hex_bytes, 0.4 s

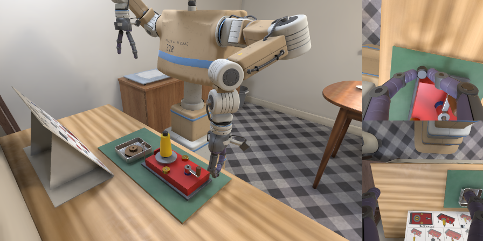R -251 183 1021, 0 100 0, 68 0 -73, 126, tips 0 -74 146, 0 74 147. L 110 452 518, 0 100 -1, -52 -1 -86, 13, tips 0 14 146, 0 -15 146. Base. Camera 522, 0 47 88, 100 0 0

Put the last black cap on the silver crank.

8007FC8018008008000008008008008008008004F893F5C28147F6A3DFFF800800800800800800800800800
